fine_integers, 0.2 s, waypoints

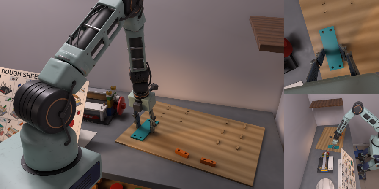R 571 6 832, 25 1 -97, 2 -100 0, 57. Base. Camera -392 -474 1509, 80 41 -44, 47 -88 2
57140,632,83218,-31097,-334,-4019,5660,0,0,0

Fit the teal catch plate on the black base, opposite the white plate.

57140,632,85918,-31113,-334,-4018,4714,-1,14,5
